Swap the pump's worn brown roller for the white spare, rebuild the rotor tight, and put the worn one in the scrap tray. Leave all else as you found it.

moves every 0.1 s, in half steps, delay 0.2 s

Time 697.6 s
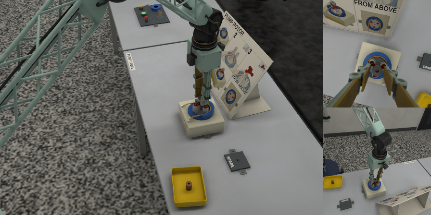C543 R530749534500600500542500409041e464592467

hold
hold
R500500500500500500460
hold
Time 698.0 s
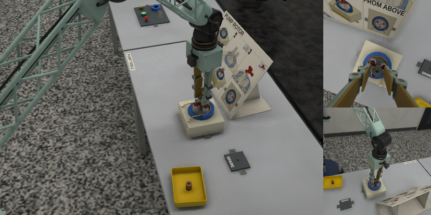C543 R530749534500600500548500412041e464592467

hold
hold
hold
R500500500500522500500
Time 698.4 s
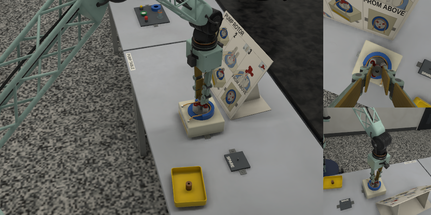C543 R530749534500600500548500412029e464593467

R500500500500556500500
R500500500500578500500
R500500500500584500500
R500500500500584500500
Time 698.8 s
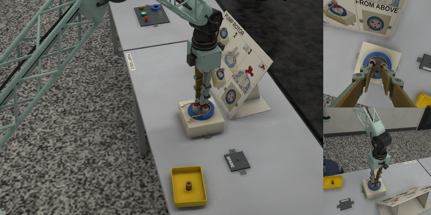C543 R530749534500600500531500405029e464593467

R500500500500584500500
R500500500500584500500
R500500500500584500500
R500500500500584500500
